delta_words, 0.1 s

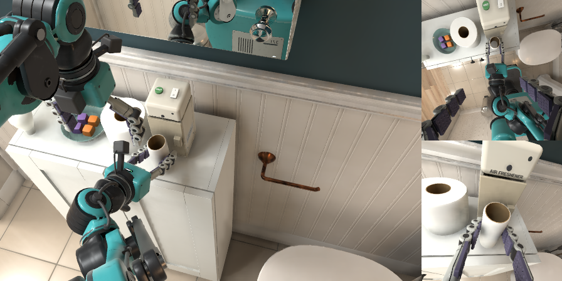R -142 761 480, 37 50 78, 90 0 -43, 42. L -204 550 389, 0 100 0, 96 0 -27, 116. Camera 1663, -3 83 56, 100 3 0

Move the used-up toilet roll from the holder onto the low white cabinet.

R down 15 away 1 tipaway 0 close 1 L right 0 tipaway 0
